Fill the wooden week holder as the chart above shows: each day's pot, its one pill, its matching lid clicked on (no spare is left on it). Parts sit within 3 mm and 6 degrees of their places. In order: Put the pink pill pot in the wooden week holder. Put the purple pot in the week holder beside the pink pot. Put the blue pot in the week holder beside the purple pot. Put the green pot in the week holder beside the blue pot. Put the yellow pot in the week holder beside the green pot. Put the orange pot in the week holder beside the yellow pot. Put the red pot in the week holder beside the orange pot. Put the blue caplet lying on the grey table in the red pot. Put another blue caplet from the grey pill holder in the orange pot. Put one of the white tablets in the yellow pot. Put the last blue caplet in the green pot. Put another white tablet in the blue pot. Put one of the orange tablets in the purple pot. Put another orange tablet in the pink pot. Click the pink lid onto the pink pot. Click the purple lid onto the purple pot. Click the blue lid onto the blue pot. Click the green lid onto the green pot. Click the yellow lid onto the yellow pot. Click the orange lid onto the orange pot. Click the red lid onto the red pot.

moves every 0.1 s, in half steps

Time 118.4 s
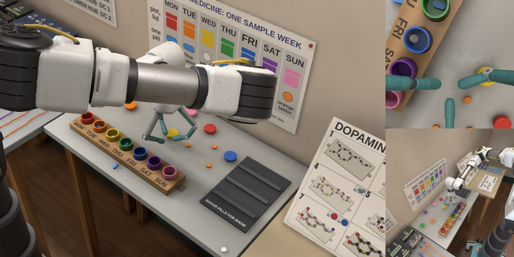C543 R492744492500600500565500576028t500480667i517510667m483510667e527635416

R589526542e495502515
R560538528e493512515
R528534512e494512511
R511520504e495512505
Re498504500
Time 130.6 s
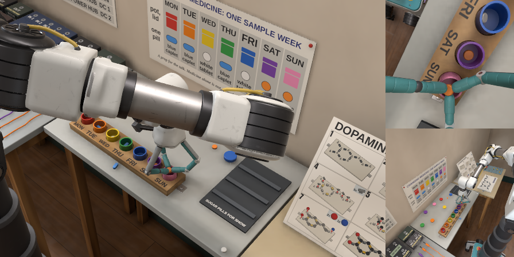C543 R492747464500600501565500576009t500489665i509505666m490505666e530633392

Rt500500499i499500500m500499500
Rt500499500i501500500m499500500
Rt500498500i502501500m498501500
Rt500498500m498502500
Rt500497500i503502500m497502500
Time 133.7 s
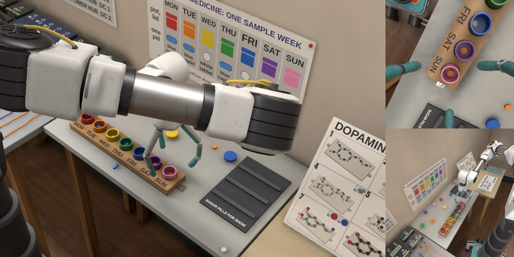C543 R492733464500600500565500576125t500429697i559534697m441534697e532627389

Ri523513502m477513502
Rt500491499i512507499m488507499
hold
hold
R515500519
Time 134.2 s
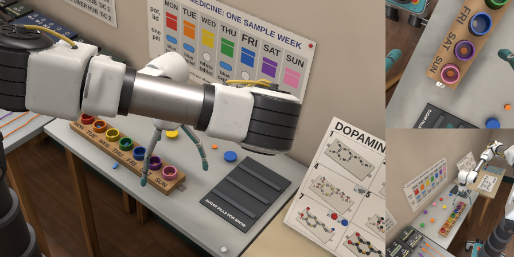C543 R492733464500600500565500576175t500404699i584548699m417548699e532627389

R536504542
R563508574
R580512591
R576520589e499502557
R563524574502500498500e498502553
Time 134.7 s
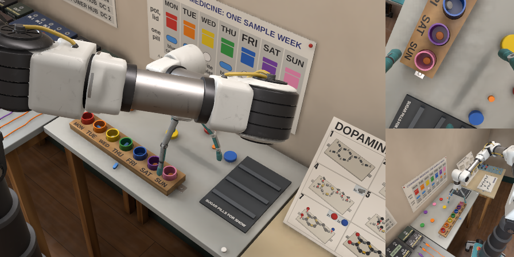C543 R503735477499600499565501576175t500404699i584548699m417548699e532627397

R540534547e497506536
R520538524e495514524
R507540507e494522509
R500534502e495518505
R498522500
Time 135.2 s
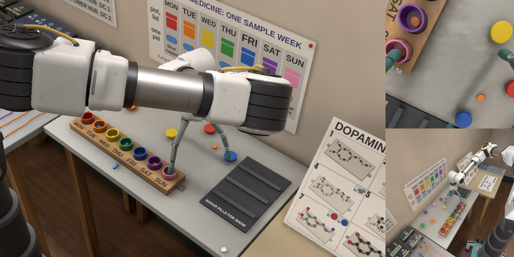C543 R508743483500600500565500576175t500404699i584548699m417548699e531630403

hold
R494504499
R490500498
hold
R492496500
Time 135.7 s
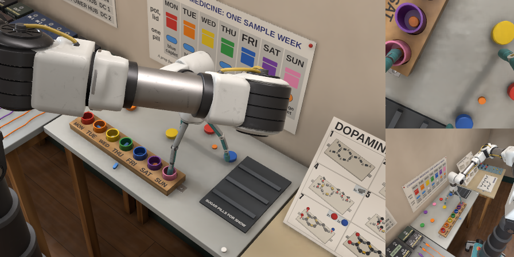C543 R508744483500600500565500576175t500403699i584548699m417548699e530630404

R496484501
R496468501
R498456500
R498452498
R498464498
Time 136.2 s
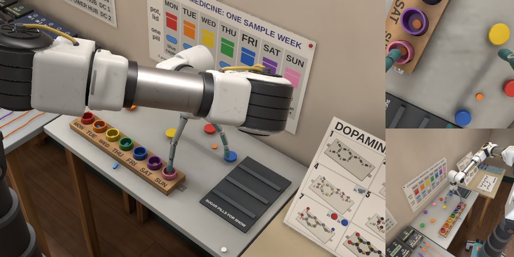C543 R507739483500600500565499576175t500404699i584548699m417548699e531629402

hold
R498490500
hold
hold
hold
R488494508
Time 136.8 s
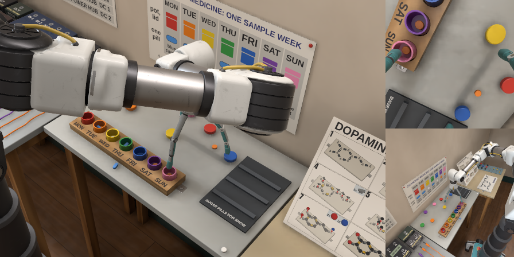C543 R507737483500600500565500576175t500404699i584548699m417548699e531628402

R476490520
R456490536
R444494548
R446504546
R456514536e489516547
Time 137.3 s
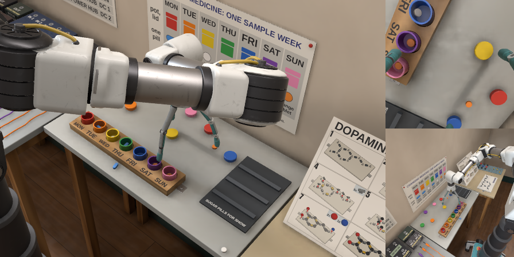C543 R500736490500600500565500576175t500404699i584548699m417548699e530630409

R473528523500498500500e491514533
R484536511
R493538503
R496534499
R496522499
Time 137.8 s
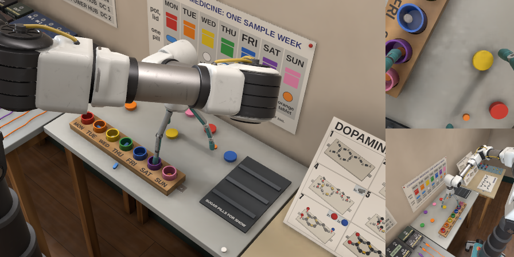C543 R497743492500600500564500577175t500404699i584548699m417548699e528633414

hold
R496504499
R494500499
R492498498
R494496499
R496482499
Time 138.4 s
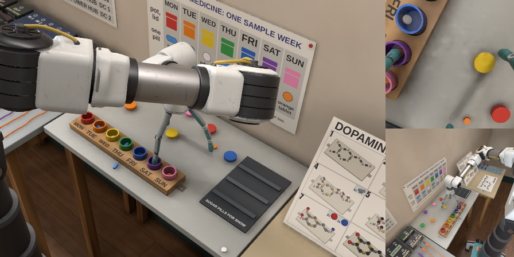C543 R497744492500600500564500577175t500403699i584548699m417548699e528634414

R498468500
R498456500
R498454500
R496464499
hold
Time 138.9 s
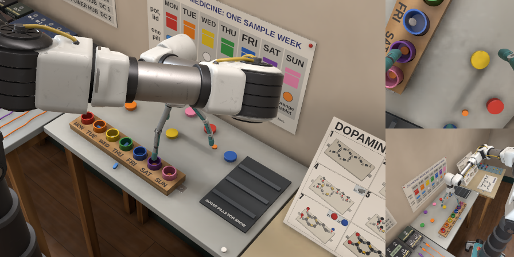C543 R497738492500600500564500577175t500404699i584548699m417548699e529631413

hold
hold
hold
R486494507
R475492515
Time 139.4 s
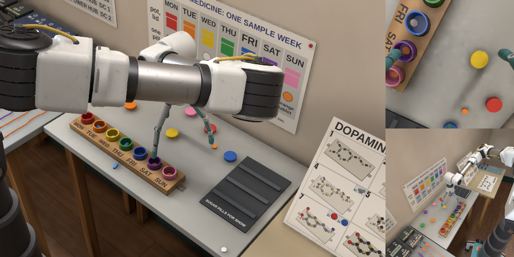C543 R496736492500600500564500577175t500404699i584548699m417548699e529631413

R453492531500502500500e490502541
R439496541
R441504541
R453514531
R470528516
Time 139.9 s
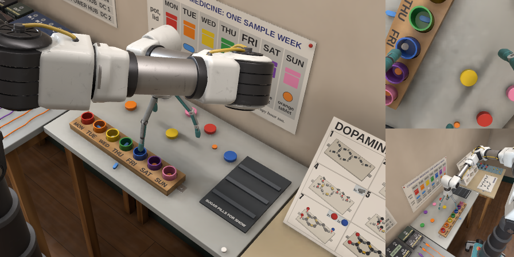C543 R487737499500600500565500576175t500404699i584548699m417548699e526632422

R483536503
R491538496
R495534495
R496524497
hold
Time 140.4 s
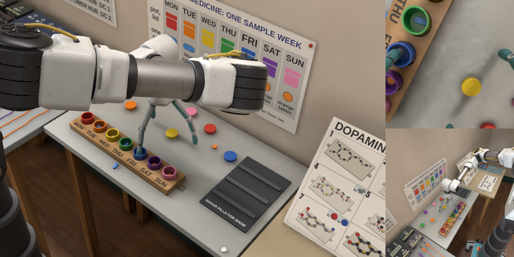C543 R485744499500600500565500576175t500404699i584548699m417548699e525636424

R499504504
R500500508
R502498513500500500500
R504498513t500501501
R502498511
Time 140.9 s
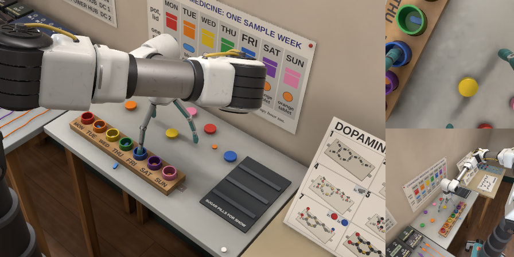C543 R486744501500600500565501576175t500403699i584548699m417548699e524637425

R501494504
R498482502
R498468500
R496456497
R495454495e512472490
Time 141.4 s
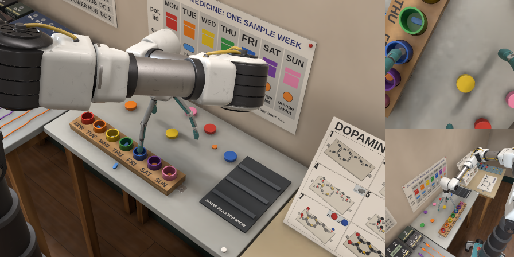C543 R486740501500600500565500576175t500404700i584548699m417548699e525635425

R495464495
hold
hold
hold
hold
R488494510
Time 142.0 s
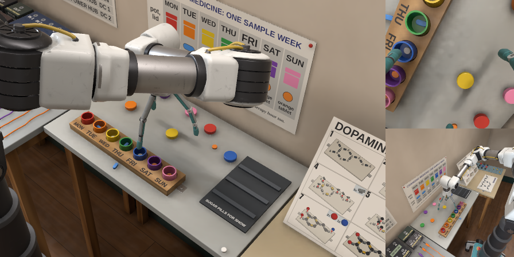C543 R486737501500600500565500576175t500404700i584548699m417548699e526632424

R475492522
R455492540
R440496553
R441504551
R451514539
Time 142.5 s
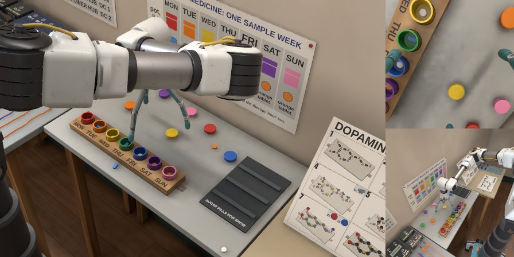C543 R479736508500600500565500576175t500404700i584548699m417548699e522634433

R471526523
R484536511
R493538505
R496534501
R498522500
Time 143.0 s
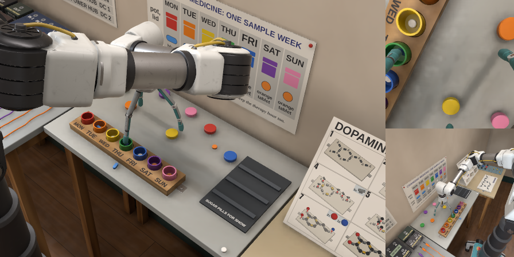C543 R475743511500600500565500576175t500404700i584548699m417548699e518639437

hold
R499502494
R500500490
Re505494495
R499496494
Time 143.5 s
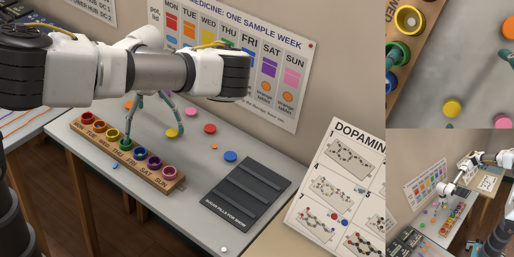C543 R475744510500600500565501576175t500403700i584548699m417548699e519639436

R498484498t500500499
R498470500
R498458500
R496454499
R496464499t500500501
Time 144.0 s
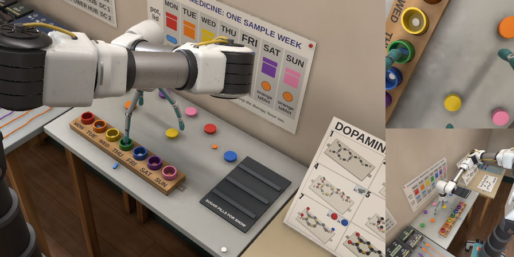C543 R476739510500600500565500576175t500403699i584548699m417548699e520636435

hold
R498490500
hold
hold
R484494511
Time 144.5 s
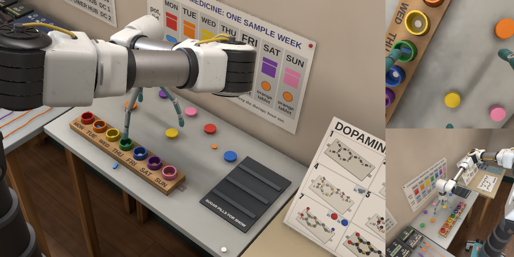C543 R475737510500600500565500576175t500403700i584548699m417548699e520635435

R467492524
R440492545
R418494563e452508576
R404496575e440510588
R401498576e433510591
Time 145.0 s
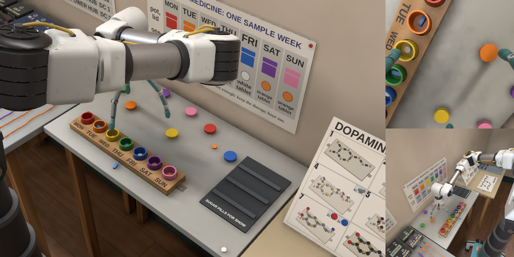C543 R463736520500600500565500576175t500403700i584548699m417548699e514637446

R416506565
R435514548
R458526528
R475534513
R487534504
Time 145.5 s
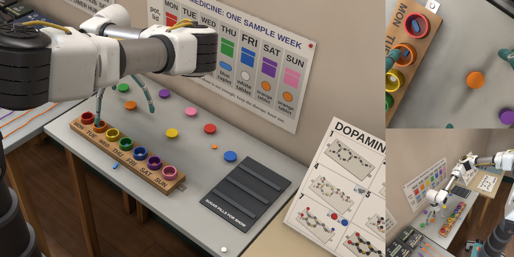C543 R453740528500600500565500576175t500403700i584548699m417548699e504640456

R494530501
R494520499
hold
R500502500
R504500501
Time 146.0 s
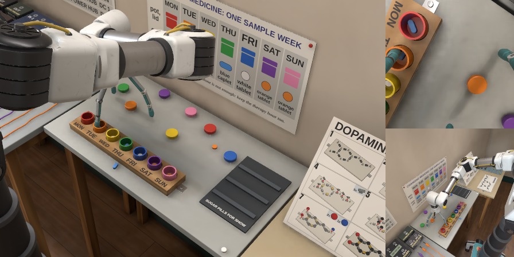C543 R452743528500600500565500576175t500403700i584548699m417548699e503642457

R508498502
R507498504t500501500
R507498504
R507498504
Rt500501500
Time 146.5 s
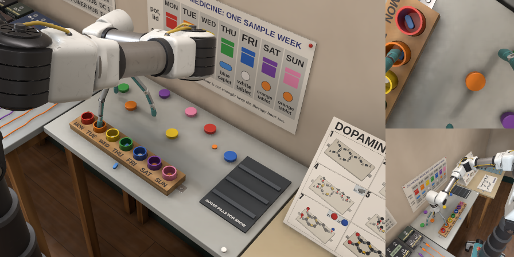C543 R454743529500600500565500576175t500403699i584548699m417548699e503642456

hold
R496498497
R495498495
R491498492
R491500492
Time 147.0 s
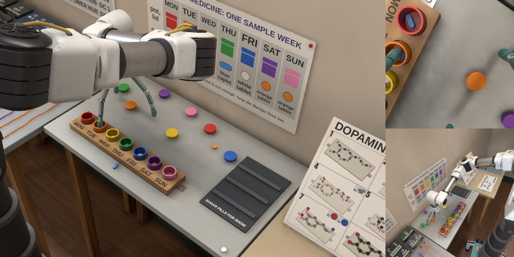C543 R454743528500600500565500576175t500404699i584548699m417548699e503642456

R489500492
R491498492
R489498492
R491498492
hold
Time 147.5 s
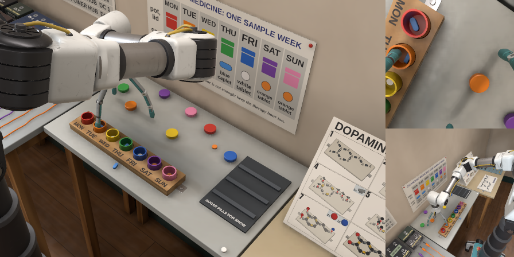C543 R453744527500600500565500576175t500404699i584548699m417548699e503643456

R495498497
hold
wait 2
R498494500
R498484500
R502470502
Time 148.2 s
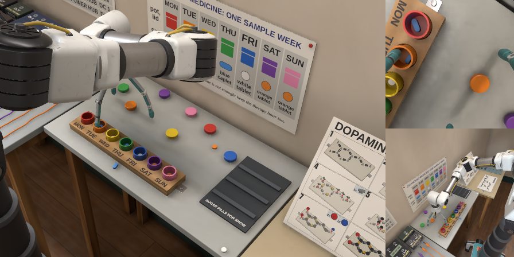C543 R452743526500600500565500576175t500404699i584548699m417548699e504643455

R505460507e510474502
R508458510
R506468509
R503482505
hold
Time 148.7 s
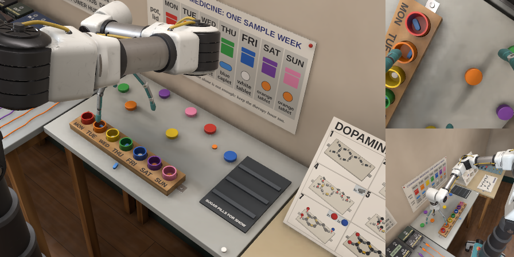C543 R454737528500600500565500576175t500404699i584548699m417548699e505639456

hold
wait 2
R498508500
R500518502
R502528502
R503532505
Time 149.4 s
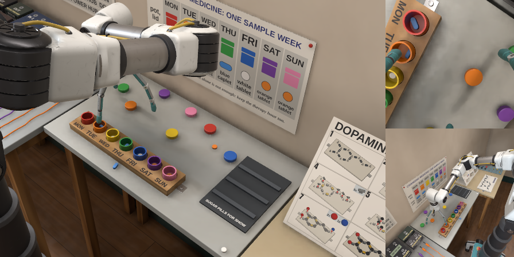C543 R454739528500600500565500576175t500404699i584548699m417548699e504640456

R502528502
R498522502
R498514500
R496506499
R495502497
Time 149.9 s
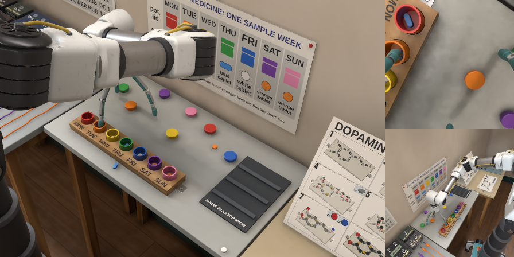C543 R455743529500600500565500576175t500404699i584548699m417548699e503642456

R493498495
R491498492
R491498492500498498500
R491498492
R491498492
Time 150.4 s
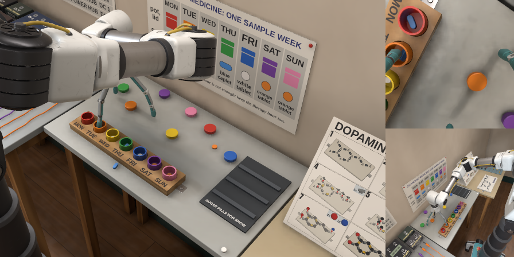C543 R454743528500600500565500576175t500404699i584548699m417548699e503642456

R491498492500500500500
R491500492
hold
R495498495
R496498497
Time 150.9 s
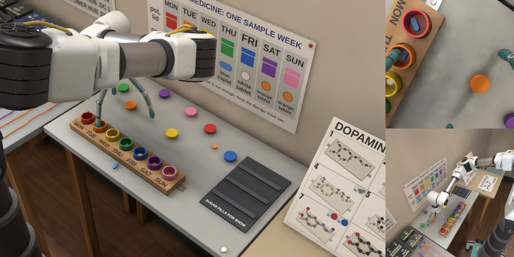C543 R453744527500600500565500576175t500404699i584548699m417548699e503643456

hold
hold
R498494500
R500484502
R502470502
R505460507
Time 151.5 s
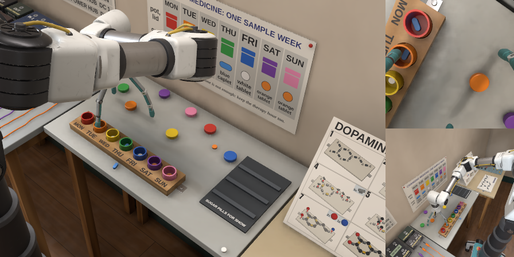C543 R453742527500600500564500576175t500404699i584548699m417548699e504642455

R508458510e509472504
R506468509
hold
hold
hold
